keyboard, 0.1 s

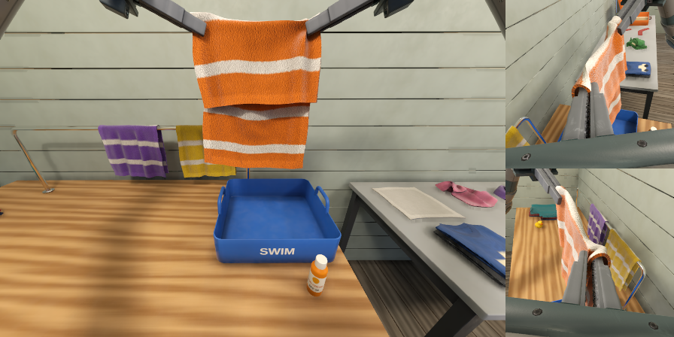R 128 -118 452, -86 37 35, 38 0 93, 9. L -114 -117 451, 86 37 34, 37 0 -93, 3. Base. Head 0 25. Camera 517, 0 43 90, 100 0 0

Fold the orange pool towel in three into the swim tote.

R> x2 L> x3 B 0 -11 0.0
